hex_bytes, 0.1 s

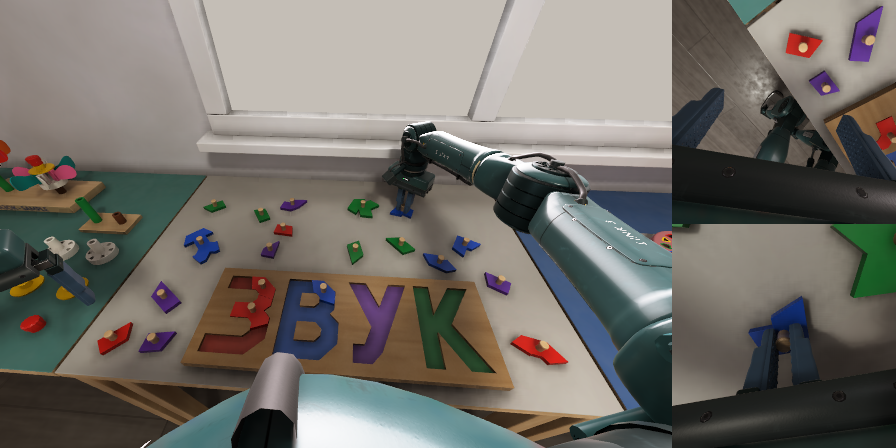R 192 469 566, 0 100 0, -77 0 64, 13. L -398 321 155, 0 100 -1, 77 0 64, 110. Base. Camera 490, 0 69 73, 100 0 0

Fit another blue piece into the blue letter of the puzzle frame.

81E80B73A800800800FFF800800800800800800000800800800
